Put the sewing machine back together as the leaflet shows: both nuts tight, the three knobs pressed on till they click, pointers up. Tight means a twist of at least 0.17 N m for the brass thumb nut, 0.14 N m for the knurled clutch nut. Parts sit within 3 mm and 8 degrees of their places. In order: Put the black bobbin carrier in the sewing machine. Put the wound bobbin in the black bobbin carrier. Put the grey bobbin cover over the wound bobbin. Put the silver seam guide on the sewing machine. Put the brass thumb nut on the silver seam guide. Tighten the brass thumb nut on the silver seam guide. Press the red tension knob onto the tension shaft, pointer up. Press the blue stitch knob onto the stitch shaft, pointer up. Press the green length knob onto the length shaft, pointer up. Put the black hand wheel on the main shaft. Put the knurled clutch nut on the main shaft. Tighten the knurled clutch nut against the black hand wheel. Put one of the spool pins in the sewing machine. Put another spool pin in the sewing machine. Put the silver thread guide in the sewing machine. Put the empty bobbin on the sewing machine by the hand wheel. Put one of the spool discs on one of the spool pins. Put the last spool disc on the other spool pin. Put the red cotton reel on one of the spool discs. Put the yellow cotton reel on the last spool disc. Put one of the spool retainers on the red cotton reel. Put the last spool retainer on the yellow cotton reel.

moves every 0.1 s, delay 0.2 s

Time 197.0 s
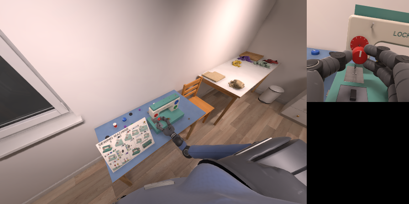C546 R516708394442499582581492558019t500479676i515521678m485521677e649646297 E480545

hold
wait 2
R499499500
hold
R499499499
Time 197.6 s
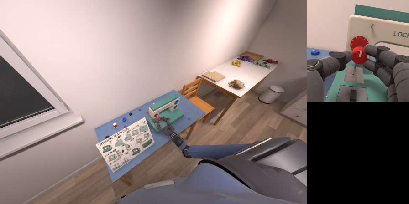C545 R516708394442499582581492558019t500479676i515521678m485521677e649646297 E480545

hold
hold
R496496503
R493493507
R493493508500501500500
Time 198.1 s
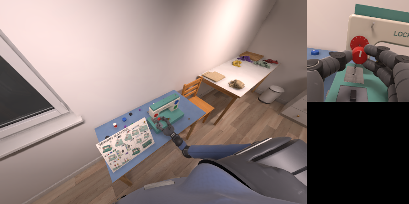C545 R515708395442499582581492558019t500479676i515521678m485521677e648646298 E480545

R494496507e496501506
R495498504
R496499503
R497499502
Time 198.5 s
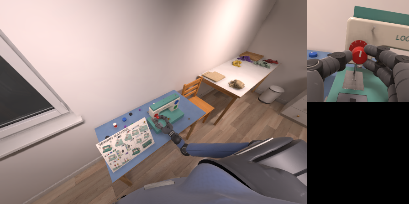C545 R513707398443499582582492557019t500479676i515521678m485521677e647647300 E480545

R498498502
R498498502
R497498502
hold
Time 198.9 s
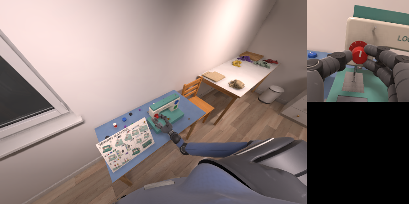C545 R512707400443499582582492557019t500479676i515521678m485521677e646647300 E480545

R499499500
hold
hold
R498498500t500523490i500479492m500481493
R496498502t500524489i500478491m500480492
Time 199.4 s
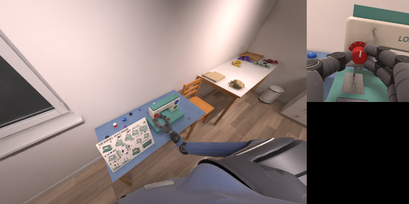C545 R511707401443499582582492557019t500479676i515521678m485521677e645648301 E480545

R495498504t500525489
R496499504
R496499503
R496498504
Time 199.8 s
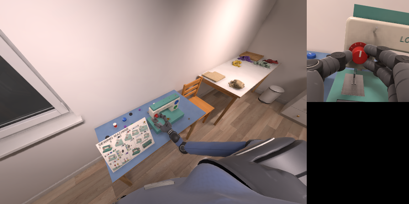C545 R510707402443499582582492557019t500479676i515520678m485521677e644648301 E480545

R494498506
R493498507
R494498507t500526488i500479492m500481493
hold
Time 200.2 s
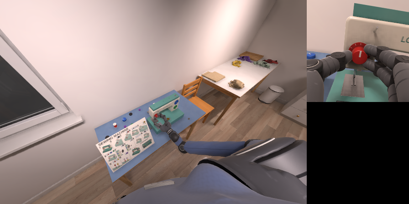C545 R509707403443499582582492557019t500479676i515520677m485521677e643649302 E480545

hold
R496498504
R498498501
R500498498
R501498496
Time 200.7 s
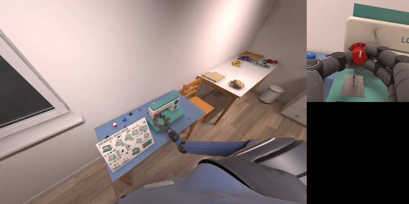C545 R510707403443499582582492557019t500479676i515520677m485521677e644649302 E480545

R501498496
hold
hold
R499499498t500514495i500489497m500490497
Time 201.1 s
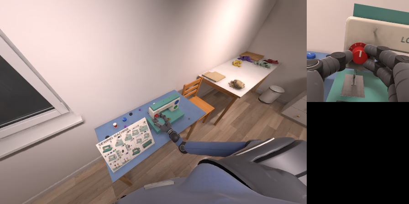C546 R510707402443499582582492557019t500480676i515520678m485521677e645648300 E480545

R499499499t500501500i500499500m500499500
Rt500499500i500501500m500501500
R500498498t500498500i500502500m500503500e501497503
R505499490t500497499i500503499m500504499e506494499
R512499481t500492500i500508500m500508500e511492493
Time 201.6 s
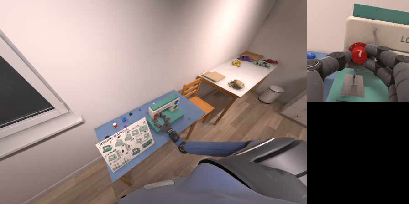C545 R510707402443499582582492557024t500477677i515523678m485523678e644648301 E480545

R516499475t500490500i500509500m500508500e514491489
R516498476m500506501e513492490
R509499484
R503499495
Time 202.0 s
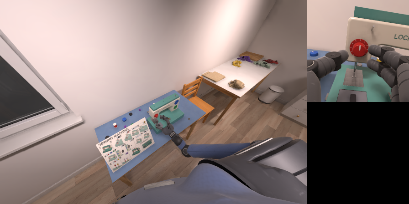C545 R516707393443499582582492557041t500468676i515531678m485531678e650645297 E480545

hold
hold
R504492493500500499500t500496500i500505500m500505500
R509483487499500499500t500491500i500509500m500509500
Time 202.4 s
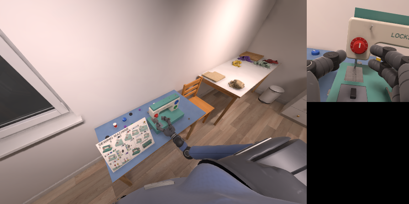C545 R517707392443499582582492557043t500466676i515532678m485532678e650645297 E480545

R508468490497500497500
R504455498495500494500
R494444508494499489500e524453523
R484441516495498483500e518453531
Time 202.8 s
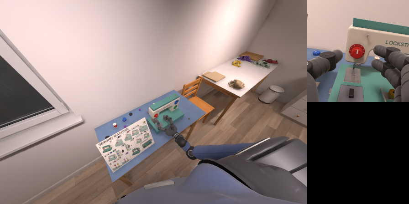C545 R520695390443506582582490557059t500458676i515540678m485540678e658634298 E480545

R474449522496497479500e508466530
R467461525497495477500e498481528
R465473525498494477500e490489531
R465483524499493479500
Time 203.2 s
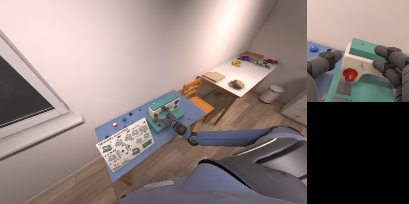C545 R510675398445527579574471561061t500458676i515541678m485541678e661622310 E480545

R465489523499493480500
R464493522499492479500
R462497522498491478500
R461500522498490478500
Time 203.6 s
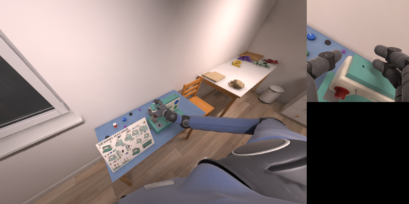C546 R495671409449544574556451567061t500458676i515541678m485541678e651623325 E480545

R461502521498488478500e457497548
R461504518498487478500e452496549
R461506517498487478500e445498548
R460510516497484477500e438498548
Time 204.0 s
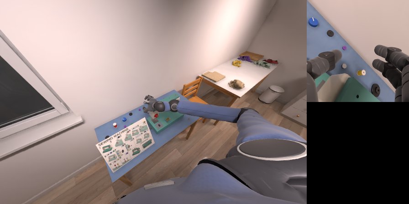C546 R479673418455560566526438574061t500458676i515541678m485541678e632624344 E480545

R458512515496481475500e429494549
R457515513495479473500e421489549
R456519510494475472500e416484546
R455523506493472471500
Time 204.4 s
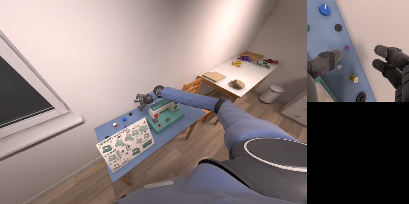C546 R462679425463577552484439578061t500458676i515541678m485541678e604622364 E480545

R456527502493470472500
R457530499492468475500
R458535497491468478500
R459540496490469480500e414478513
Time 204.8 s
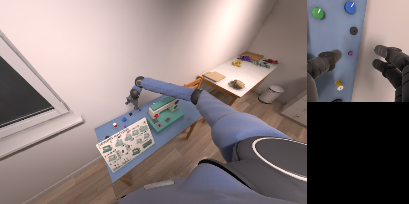C546 R444692427478593531431463562061t500458676i515541678m485541678e569615377 E480545

R461542496490472484500e417467512
R465538498492477488500e424467506
R470537499493480491500e427483495
R472537499494483493500e428498485
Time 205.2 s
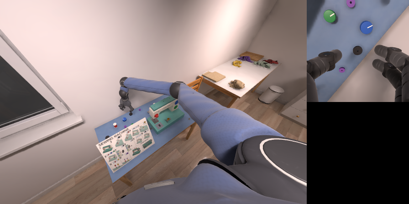C546 R429710425493599511405490530061t500458676i515541678m485541678e534604382 E480545

R476537498495486495500
R483530498497490497500
R491522499498495499500
R497511499500498500500
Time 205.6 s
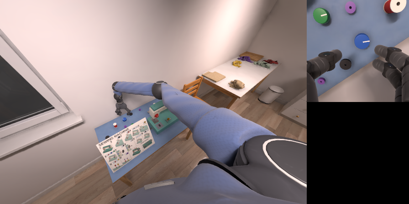C546 R419726425500600501400500510061t500458676i515541678m485541678e509604375 E480545

hold
hold
hold
R499499498
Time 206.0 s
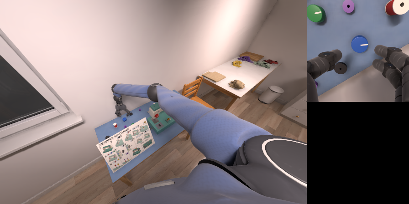C546 R418729426500600501400500508061t500458676i515541678m485541678e506606373 E480545

hold
R499499498
R500499497
hold
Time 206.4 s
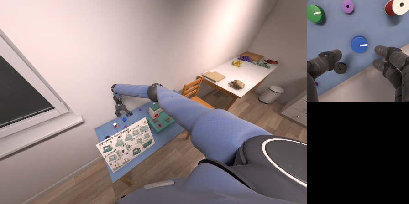C546 R418729426500600501400500508061t500458676i515541678m485541678e506606373 E480545

hold
hold
R499509498
R498520497
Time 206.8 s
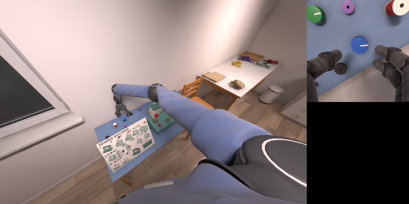C546 R418729425500600501400500508061t500458676i515541678m485541678e506606373 E480545

R498527496
R498527498
R500524498
R500517498
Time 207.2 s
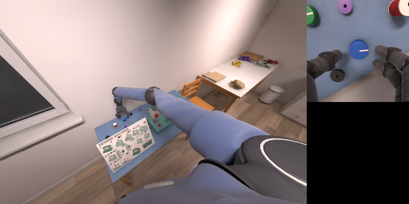C546 R418740425500600500400500508061t500458676i515541678m485541678e500611368 E480545

R500509499
R500506498
hold
hold
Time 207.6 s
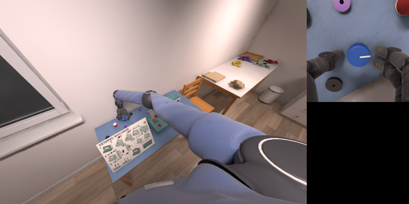C546 R418746425500600500400500508061t500458676i515541678m485541678e496614365 E480545

hold
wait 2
R501499498
hold
hold
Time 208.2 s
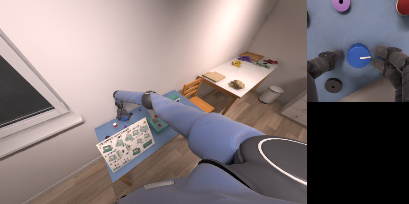C546 R418746425500600501400500508061t500458676i515541678m485541678e497614365 E480545

hold
R501500498
R501501498
R501502498
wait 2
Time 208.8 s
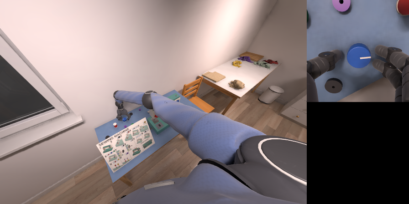C546 R418747425499600501400499508061t500458676i515541678m485541678e497614366 E480545

R500499498t500505500i500495500m500495500
R500497498
hold
R501497499t500504500i500495500m500495500
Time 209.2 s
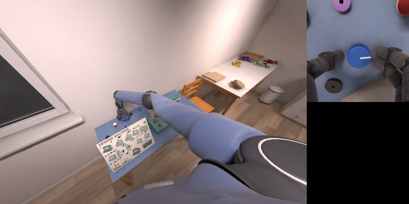C546 R418746425499600501400499508057t500460676i515540678m485539678e497614366 E480545

R500497498t500504500i500495500m500495500
R500497498t500504500i500495500m500495500
Rt500504500i500495500m500495500
Rt500504500i500495500m500495500
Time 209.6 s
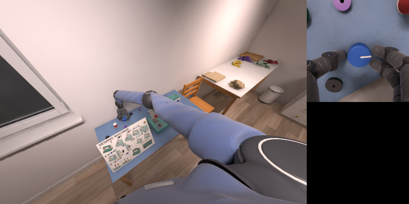C546 R418746425500600501400500508046t500465676i515534678m485533678e497614365 E480545

Rt500504500i500495500m500495500
Rt500501500i500499500m500499500
Rt500509497i500494498m500493498
Rt500518494i500487496m500486496
R500497498t500525491i500482494m500481494
